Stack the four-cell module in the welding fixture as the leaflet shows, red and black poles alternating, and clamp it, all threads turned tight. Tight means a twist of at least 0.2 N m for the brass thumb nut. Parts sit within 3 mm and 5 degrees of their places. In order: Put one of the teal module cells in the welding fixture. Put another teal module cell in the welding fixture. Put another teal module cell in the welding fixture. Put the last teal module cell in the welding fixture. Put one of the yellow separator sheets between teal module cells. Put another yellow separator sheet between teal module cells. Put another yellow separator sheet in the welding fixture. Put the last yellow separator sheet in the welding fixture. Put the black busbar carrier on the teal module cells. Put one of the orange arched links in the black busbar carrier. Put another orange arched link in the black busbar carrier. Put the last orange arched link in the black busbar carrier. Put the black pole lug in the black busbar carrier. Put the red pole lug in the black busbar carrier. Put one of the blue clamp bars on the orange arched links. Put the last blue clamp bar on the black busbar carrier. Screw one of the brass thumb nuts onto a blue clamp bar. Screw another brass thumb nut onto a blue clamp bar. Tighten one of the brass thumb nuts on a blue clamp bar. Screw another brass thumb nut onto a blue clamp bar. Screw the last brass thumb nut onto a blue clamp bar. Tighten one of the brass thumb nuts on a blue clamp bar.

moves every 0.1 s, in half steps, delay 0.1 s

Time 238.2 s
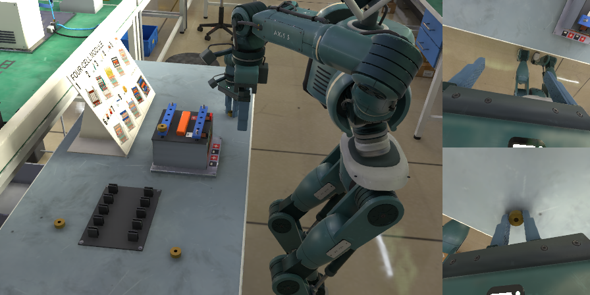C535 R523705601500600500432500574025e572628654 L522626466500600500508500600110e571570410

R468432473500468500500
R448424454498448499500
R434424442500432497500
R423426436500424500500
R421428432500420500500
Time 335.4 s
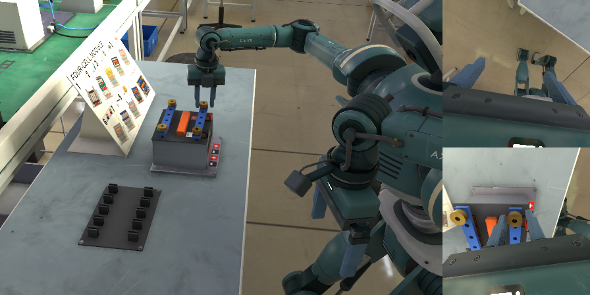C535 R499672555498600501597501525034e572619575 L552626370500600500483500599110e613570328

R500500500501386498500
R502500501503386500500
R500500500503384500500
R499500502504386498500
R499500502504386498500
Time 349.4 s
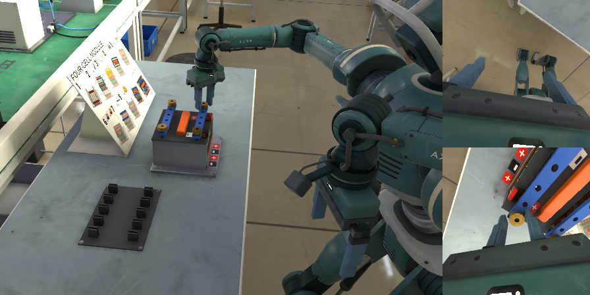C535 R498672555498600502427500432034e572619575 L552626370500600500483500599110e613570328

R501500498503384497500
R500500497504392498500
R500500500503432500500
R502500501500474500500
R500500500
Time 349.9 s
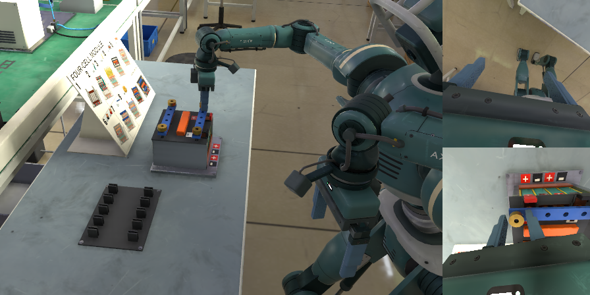C535 R499672555497600502511502401034e572620575 L552626370500600500483500599110e613570328

hold
hold
hold
R500500500500546500466
R499500502499592502500
R499500502496612502500
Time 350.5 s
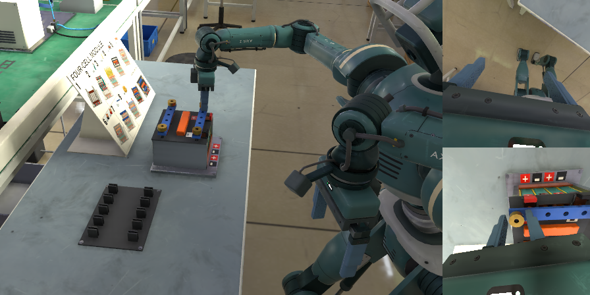C535 R499672555498600502499502400033e572620575 L552626370500600500483500599110e613570328

R500500503496614502500
R500500503497614500500e500494500 Le499500502
R500500503499614502500
R502500504497614503500
R502500504497614503500
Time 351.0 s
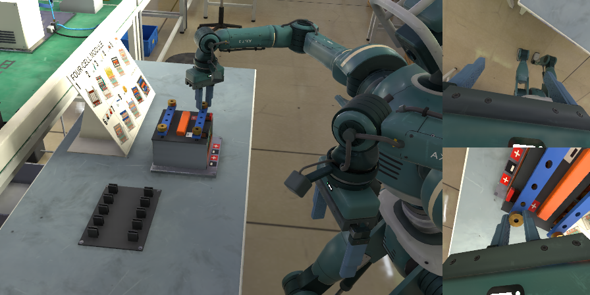C535 R498672555498600502414500449024e571619574 L552626370500600500483500599110e613570328

R502500504497614503500
R502500504497612503500
R502500504497612503500
R503500503497614503500
R505500504497614503500
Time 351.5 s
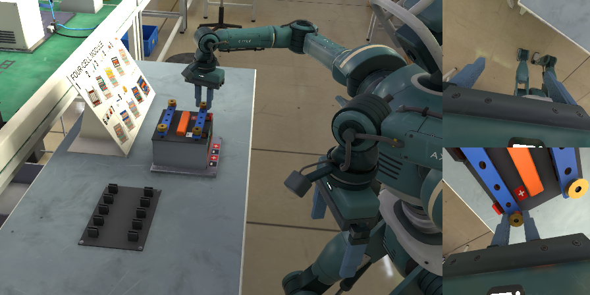C535 R498672555499600502412498547024e571620574 L552626370500600500483500599110e613570328

R505500504497614503500
R505500504499614502500
R505500504499614502500
R505500504497614500500
R505500504497612500500e503494503
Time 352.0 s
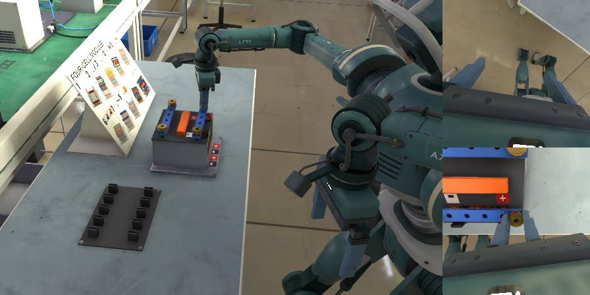C535 R498672555498600502485498599024e571620574 L552626370500600500483500599110e613570328

R504500501497614500500 Le497504497
R504500501497610500500
R504500501497592500500
R504500501497572500500
R504500501497560503500
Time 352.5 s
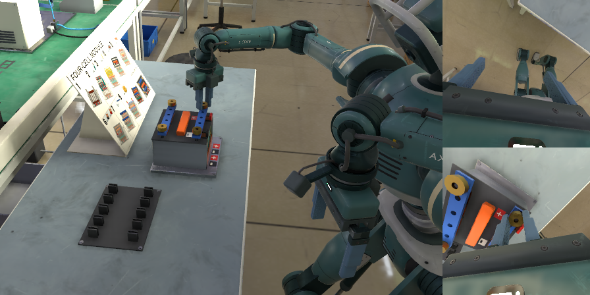C535 R498672555499600502580500560024e571620574 L552626370500600500483500599110e613571328

R504500501497558503500
R504500501499558502500
R504500501497558500500
R504500501497560500500
R504500501497558500500e505492504
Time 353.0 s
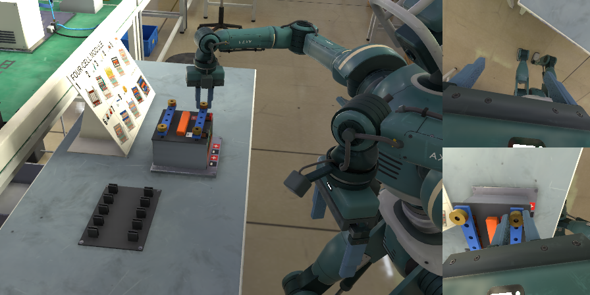C535 R498672555498600502599502511024e571620574 L552626370500600500483500599110e613570328

R504500501499544502500
R504500501499530502500
R500500500500492500500
hold
L500498500
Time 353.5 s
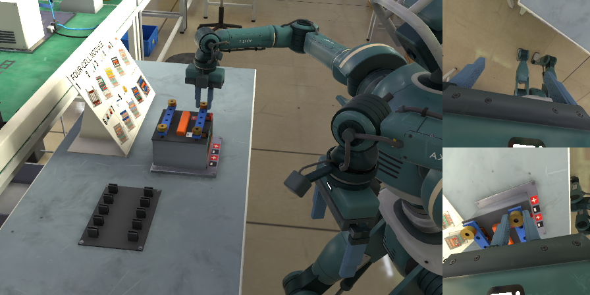C535 R498672555498600501599502483024e571619574 L552626370500600500483500599110e613570328

hold
hold
R501500498500498500513
hold
hold
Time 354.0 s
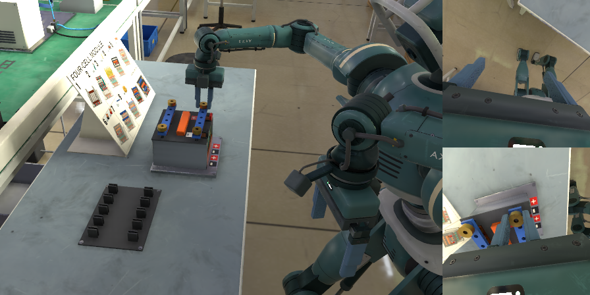C535 R498672555498600501599502486028e571619574 L552626370500600500483500599110e613570328

hold
R499492502
R500474500500498500500
R500456497500490500505
R499454486500470500500
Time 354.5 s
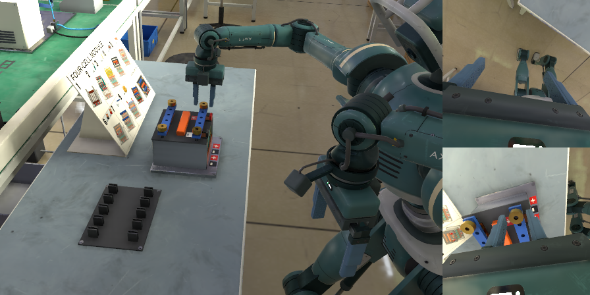C535 R498669555498600501599502488041e571619574 L552626370500600500483500599110e613570328

R498462475500450500500
R497478469501434498500
R497490466501428498500
R495498465500426500500
R497500463500424500500
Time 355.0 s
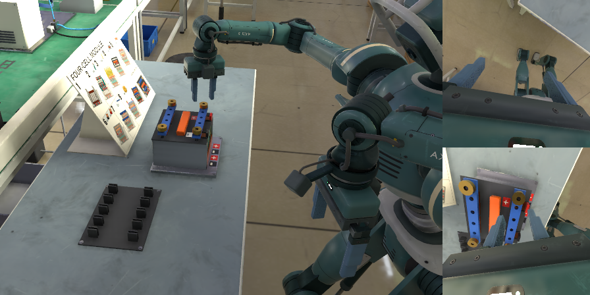C535 R498662549499600501594501533042e568619573 L552626370500600500483500599110e613570328

R498500465500424500500
R497500466501424498500
R497500466501424498500
R495500465500424500500
R495500465500426500500
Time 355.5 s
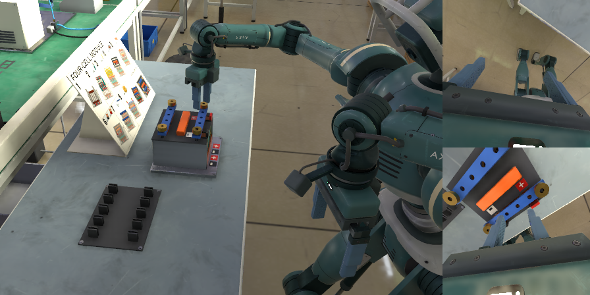C535 R497662538499600500545500589042e564620571 L552626370500600500483500599110e613570328

R497500463500426500500e485498493
R498500465500424500500e484494492
R497498466500424500500
R497500466500424500500
R495500465500426500500
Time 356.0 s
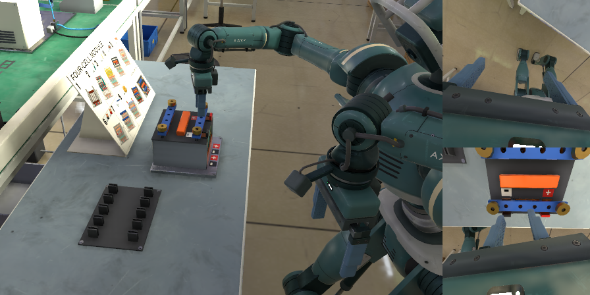C535 R496662529500600500478500598042e560619569 L552626370500600500483500599110e613570328

R495500465500426500500
R497500466500426500500
R497508466500426500500
R497518469500432500500
R498532477500450500500
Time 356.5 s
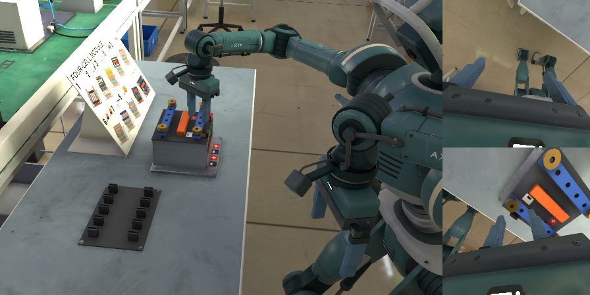C535 R495663520500600499421500562042e554620565 L552626370500600500483500599110e613570328

R499542486500470500500
R499542494500486500500
R500530497
R500514500
hold
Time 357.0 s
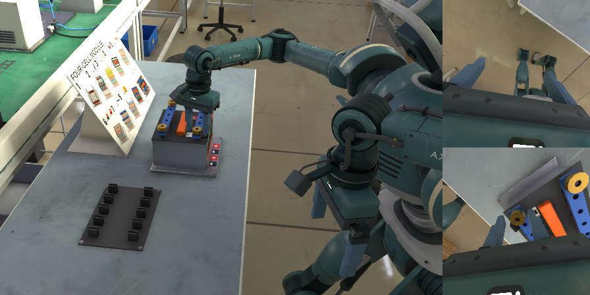C535 R495672517501600500411501545042e553623564 L552626370500600500483500599110e613570328

hold
R499500502500524500460
R497500503500548500460
R497500503500560500460
R499500502500560500500
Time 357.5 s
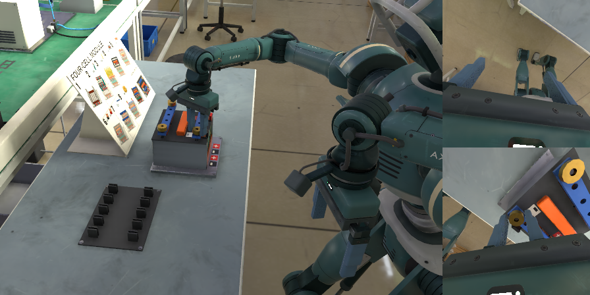C535 R495672518500600500423500564027e553624564 L552626370500600500483500599110e613570328

R499500502500560500500e502496501
R499500502500560500500
R499500502500560500500
R499500502500560500500
R499500502500560500500
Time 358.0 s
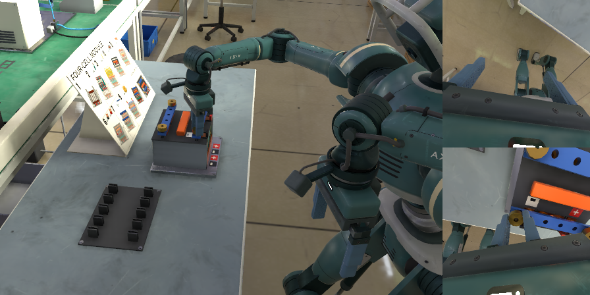C535 R495672518500600500467500595024e553623564 L552626370500600500483500599110e613570328

R499500502500560500500
R499500502500560500500
R499500502500558500500
R499500502500544500500
R499500502500530500500
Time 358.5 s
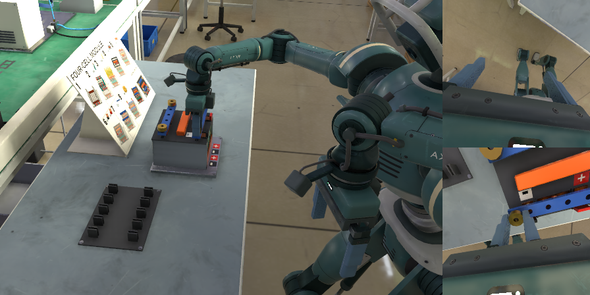C535 R495672518500600500515500599024e553624564 L552626370500600500483500599110e613570328

R499500502500522500500
R499500502500522500500
R499500502500522500500
R499500502500520500500
R499500502500520500500
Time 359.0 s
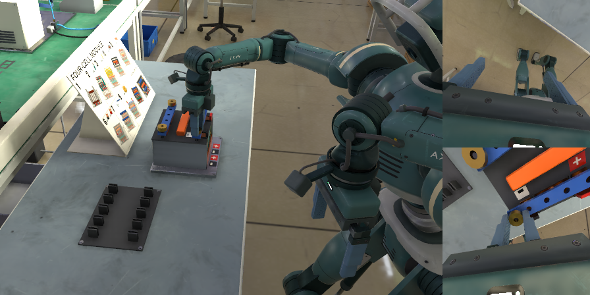C535 R495672518500600500538500593024e553624564 L552626370500600500483500599110e613570328

R499500502500522500500e502494501
R499500502498522499500
R499500502498522499500
R499500502500520500500
R497500503500520500500
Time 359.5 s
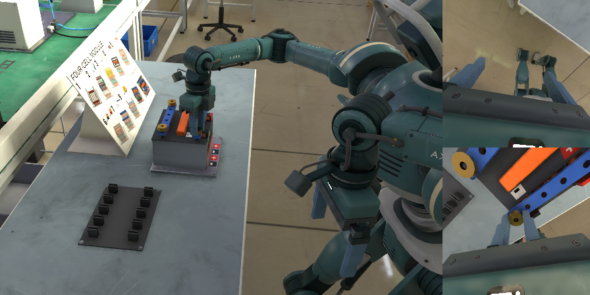C535 R495672518500600500554500584024e553623564 L552626370500600500483500599110e613569327

R497500503500522500500
R497500503500522500500
R497500503500522500500
R499500502500522500500
R499500502502522501500
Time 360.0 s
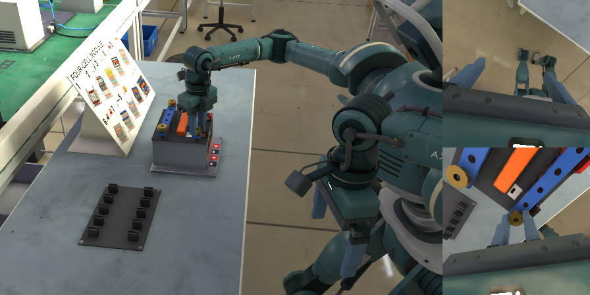C535 R495672517500600499568500573024e553624564 L552626370500600500483500599110e613569327

R497500503502522501500
R497500503500522500500
R499500504500522500500
R500500503500522500500
R500500500500500500500
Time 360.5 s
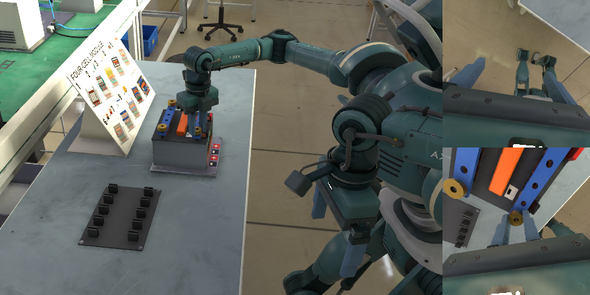C535 R495672517500600500580500560024e553624564 L552626370500600500483500599110e613569327

hold
hold
hold
hold
R500500500500498500514
hold
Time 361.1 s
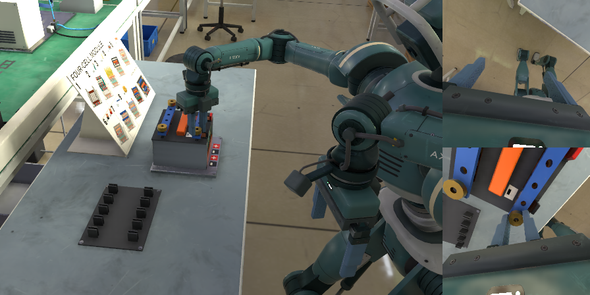C535 R495672517500600500580500560024e553624564 L552626370500600500483500599110e613569327

hold
R500500500
hold
R500484500
R503460500500500500532
R520434483
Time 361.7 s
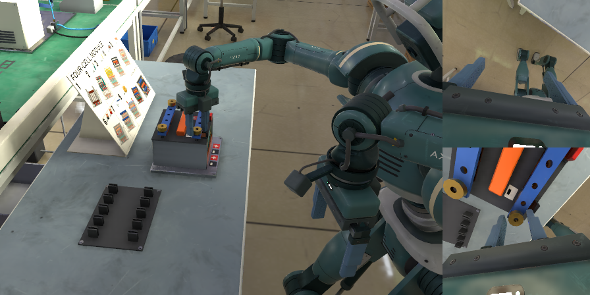C535 R495671518500600500579500561038e553624564 L552626370500600500483500599110e613569327

R546420463
R568418447
R578428440
R576440441
R566450446e489470491 Le500500500
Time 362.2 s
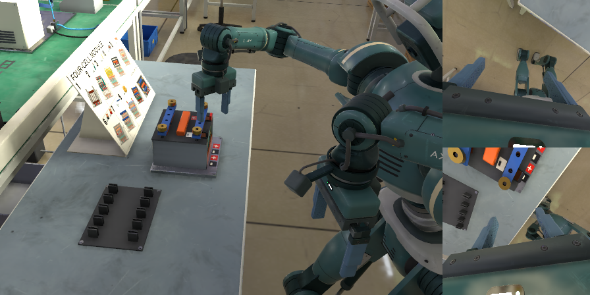C535 R505654509500600500579500561070e552619564 L552626370500600500483500599110e613569327

R553460458e491468492
R540468468e494470495
R525482479
hold
hold
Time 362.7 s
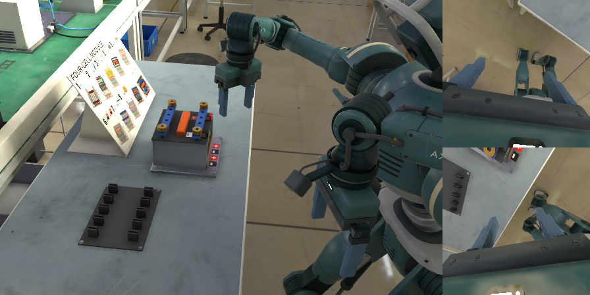C535 R520642498500600500579500561070e550612562 L552626370500600500483500599110e613569328

hold
R500500500
hold
hold
hold
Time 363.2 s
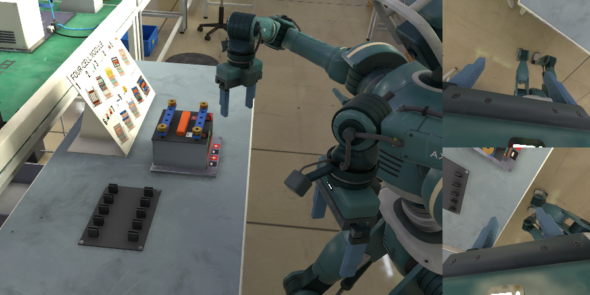C535 R520642498500600500579500561070e550612562 L552626370500600500483500599110e613569327

hold
hold
hold
hold
hold
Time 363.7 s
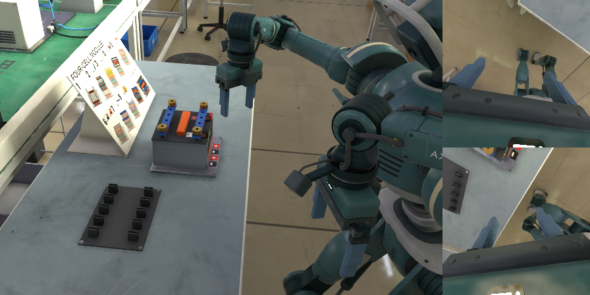C535 R520642498500600500579500561070e550612562 L552626370500600500483500599110e613569327

done
